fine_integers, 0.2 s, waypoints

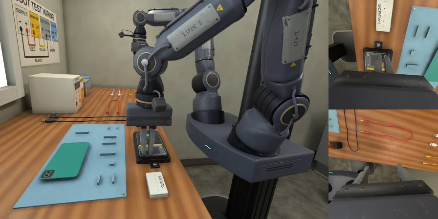R 370 -361 1037, 0 -1 -100, 14 -99 1, 80. L 439 154 852, 0 0 -100, 99 -11 0, 7. Camera 550 571 1085, -33 -90 -27, -94 32 7
37036,-36053,103673,31260,2238,66,8000,43870,15364,85206,23415,20944,-35,689

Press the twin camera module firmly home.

37010,-36068,103698,31276,2101,17,8000,43592,15005,87061,23417,20944,-48,844
